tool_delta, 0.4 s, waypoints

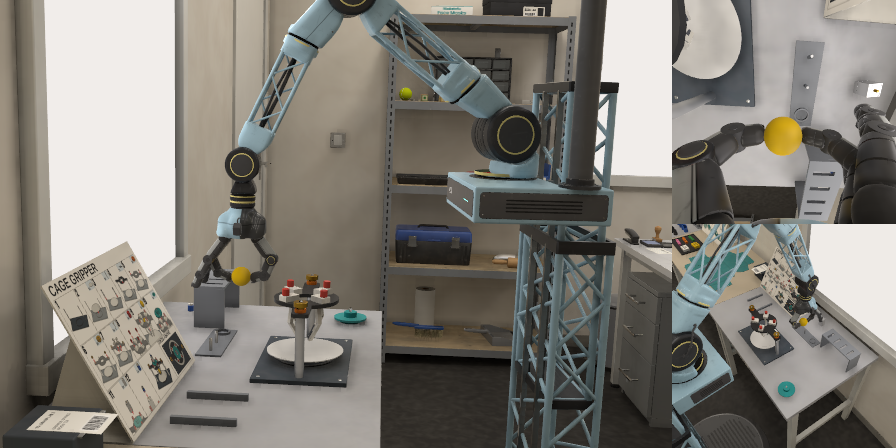R -215 424 1809, -1 100 -1, -100 -1 5, 41, tips 0 -34 158, 30 100 175, 0 30 160, -30 95 176. Base. Camera 574, 0 15 99, 100 -3 0

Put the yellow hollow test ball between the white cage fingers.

R583393440501500501486t500506498i500500500m500490497r500500500 B500500500
